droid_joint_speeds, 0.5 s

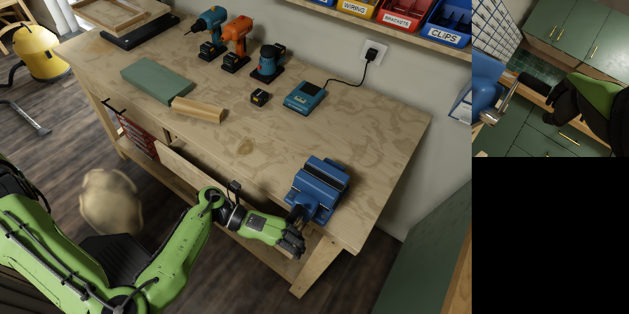R joints -13 84 107 -91 106, 433 -655 987, 22 -67 -71, 11 -71 70, 19, tips 15 30 125, 21 63 126, 4 65 125, -12 65 122. Torso joints 606. Camera 163 -702 1651, 47 38 -80, 63 -78 -1

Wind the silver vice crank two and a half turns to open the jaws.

[0.60, -0.52, -0.01, 0.01, -0.63, 0.99, 0.000, 0.016, 0.000, 0.000, -0.021, -0.002, 0.000, -0.018, 0.000, 0.000, -0.021, 0.000, 0.000]
